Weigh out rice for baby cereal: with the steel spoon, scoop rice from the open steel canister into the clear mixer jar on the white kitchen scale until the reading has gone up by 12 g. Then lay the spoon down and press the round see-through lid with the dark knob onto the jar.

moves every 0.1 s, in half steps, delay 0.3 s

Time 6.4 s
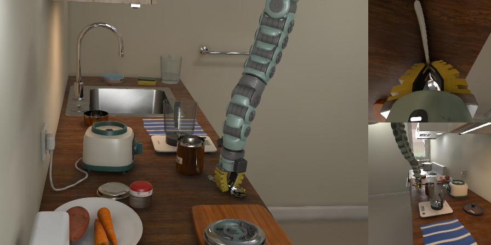C517 R538666625496600507590501544003e556579639

R512500502491550500500
R513500498490548501500
R515500497490548501500
R515500497492550502500
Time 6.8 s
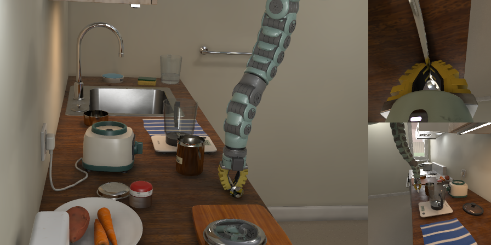C517 R541666627499600501600501508002e558580644

R514500496492550502500
R513498493492550502500
R513498493494550503500e532500495
R514500492494548503500
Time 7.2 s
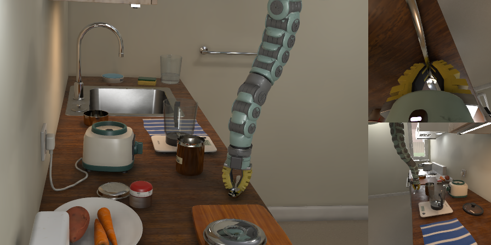C517 R544666626497600495596501471006e563580647

R514500492494548503500
R514500492494550506500
R513498489493550508500
R513498489494550506500
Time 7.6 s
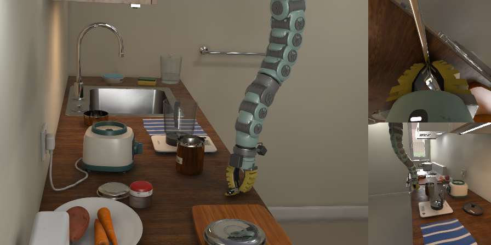C517 R547666625493599492579501439006e569580646

R514498487496550507500
R514500487496550507500
R515500485496546507500
R513498489496542507500
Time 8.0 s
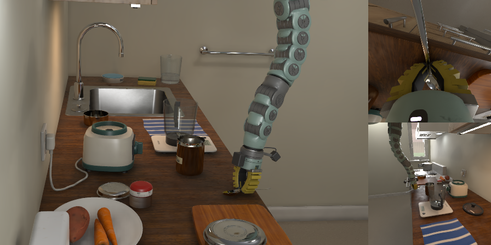C517 R549666624485599492551501414006e575580643

R510498490495532504500
R506500494498522503500
hold
hold
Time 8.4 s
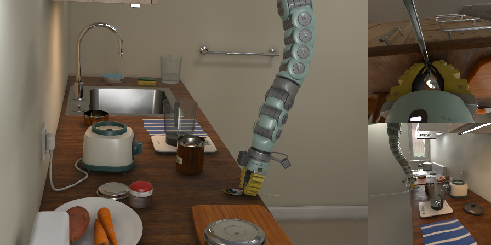C517 R552665621477597496520500402006e580578637

R498500503500500500500
hold
hold
hold
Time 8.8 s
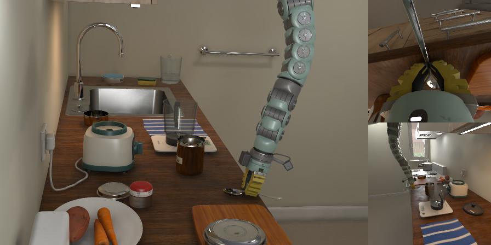C517 R552665621476597497514500401006e581578635

R500500500500500500515
hold
hold
hold
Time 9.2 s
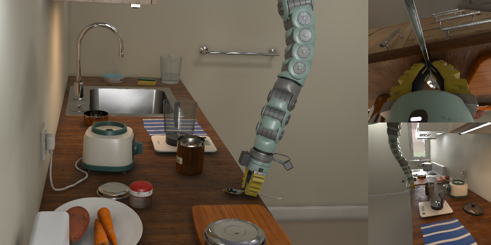C517 R552665621476597497514500401006e581578635

hold
hold
hold
hold
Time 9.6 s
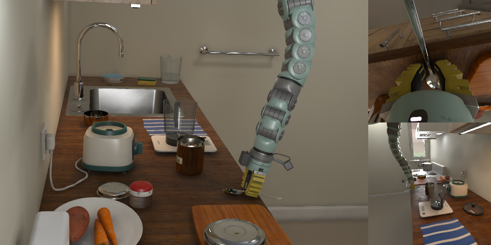C517 R552665621476597497513500401023e581578635

R502490501500500500503
R503482502
R506486501e522490494
R503494499e512492484
R502498497e506494478
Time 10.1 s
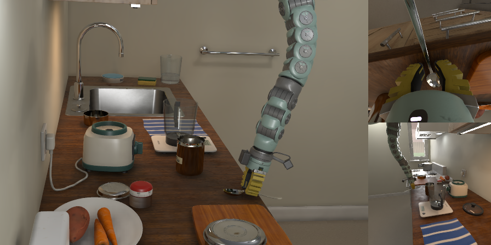C517 R553664621476597497513500401023e582578636

R497498496e503496479
Re502496480
R501500498
R501500498e498496483
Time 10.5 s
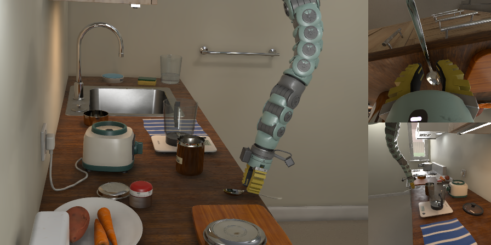C517 R553663621476597497514500401028e585576633

Re497494480
R499500497499500502500
R498500499e497496485
Re494496483
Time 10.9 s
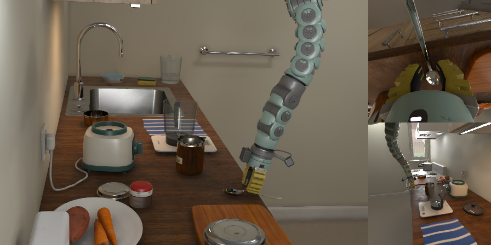C517 R553663621477597497514500401028e585575629

R498498499
hold
R498500499e494498485
hold
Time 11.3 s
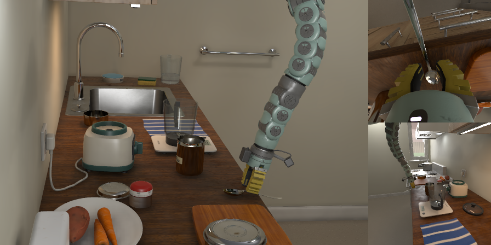C517 R553663621476597496514500401028e584574626

R499500497502502501500
R499500502502500501500
Re494498490
hold
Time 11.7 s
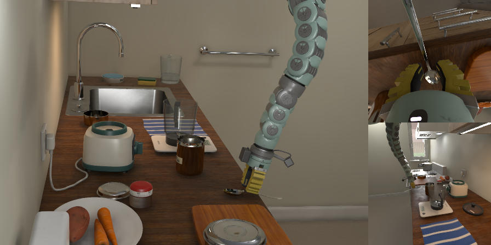C517 R553663621476597496514500401028e583574624

hold
Re496498491
hold
hold
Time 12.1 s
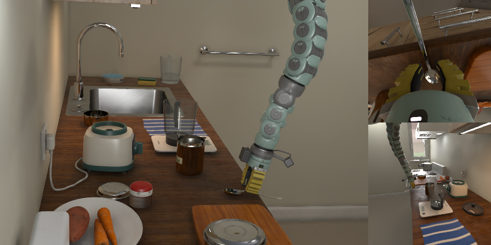C517 R553663621476597497513500401028e582574622

Re493498492
hold
hold
R500500500
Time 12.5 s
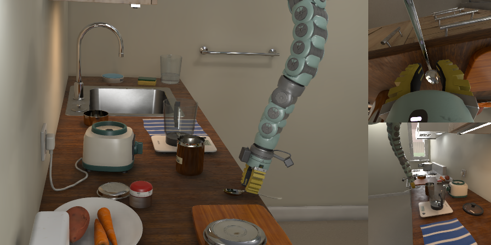C517 R553663621476597496514500401028e582573621

Re491498488
R500498500501500498503
R509480505501502498500
R520462518501506498500
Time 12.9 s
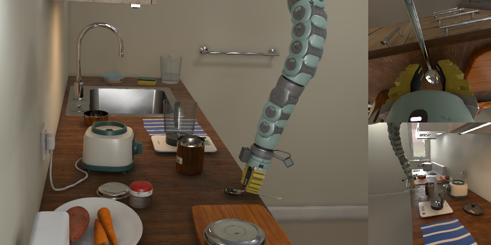C517 R553663621476597496514500401028e581573620

R538466547499518493500
R552480575499534486500
R572484577490542481500
R586478551480544478500
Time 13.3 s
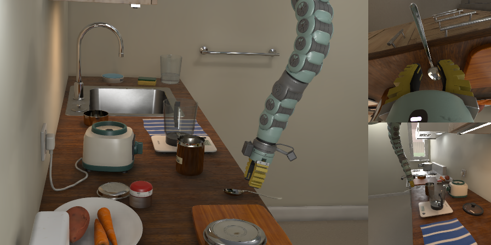C517 R556657623478597497510499400032e583570615

R587470512470538481500e552486529
R580464472459532484500
R567458437451528489500
R551454421449526497500
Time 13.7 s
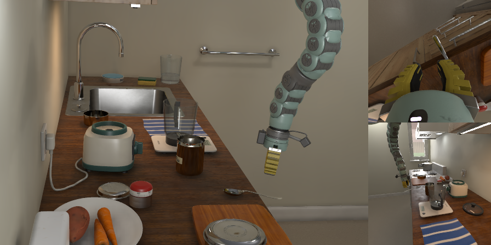C517 R572653636490599492480490403032e591567620

R532450415450524504500
R521448413450526507500e545476514
R507448422453530510500e536482509
R493448434457534515500e533486507
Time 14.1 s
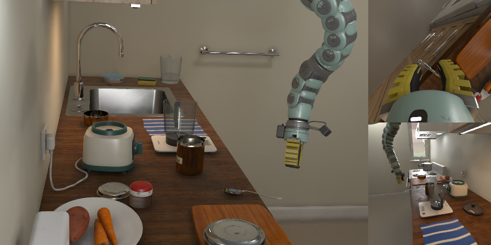C517 R585643623490591460461459417032e605562625

R486454455463538516500e529488505
R480460475470544517500
R478472502481550517500
R486480522490552513500
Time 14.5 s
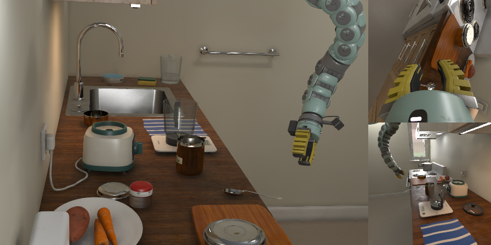C517 R585632607470572437451432446032e613557627

R493492544501554510500
R503500559508554507500
R515506571515552502500
R522510574520548497500e499496486
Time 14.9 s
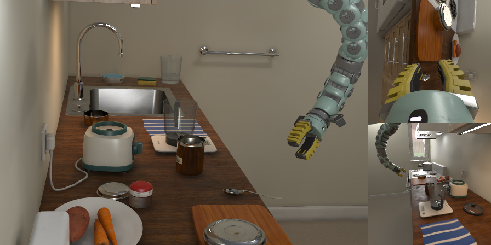C517 R582627608441559445445421474032e619555627

R523510561518536496500
R515506543513524498500
R510502519505514498500
hold
